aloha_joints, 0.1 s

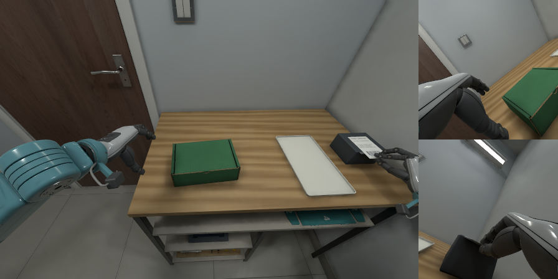R joints 2 67 -13 65 52 43 35, 536 -618 78, 90 8 -43, 44 -20 88, 1, tips 15 38 125, 21 51 126, 4 58 125. L joints 43 46 -30 141 29 -80 53, 500 163 172, 34 -24 -91, -92 13 -37, 89, tips 15 5 124, 21 -99 126, 4 -99 125. Torso joints 219. Base. Head -2 42. Camera 189 -3 499, 74 -3 -67, -4 -100 0
[0.758, 0.801, -0.521, 2.456, 0.507, -1.394, 0.917, 0.93, 0.015, 0.005, 0.124, 0.021, -0.099, 0.126, 0.004, -0.099, 0.125, 0.043, 1.171, -0.227, 1.134, 0.901, 0.758, 0.613, 0.01, 0.015, 0.038, 0.125, 0.021, 0.051, 0.126, 0.004, 0.058, 0.125, 0.219, 0.000, 0.000, 0.000, -0.039, 0.737]

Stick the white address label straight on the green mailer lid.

[0.759, 0.800, -0.522, 2.456, 0.507, -1.395, 0.917, 0.92, 0.015, 0.006, 0.124, 0.021, -0.099, 0.125, 0.004, -0.098, 0.125, 0.042, 1.173, -0.226, 1.136, 0.902, 0.754, 0.613, 0.00, 0.016, 0.045, 0.122, 0.020, 0.047, 0.124, 0.004, 0.057, 0.125, 0.219, 0.000, 0.000, 0.000, -0.040, 0.737]
